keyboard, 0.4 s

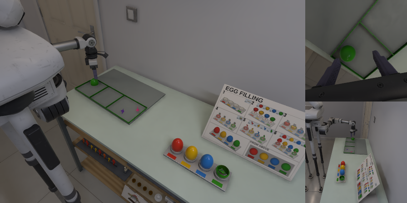R -347 655 1023, 0 100 -1, 30 -1 -95, 74. Base. Camera 761, 3 65 76, 100 -5 0

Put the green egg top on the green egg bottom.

> a22 f11 w20 q2
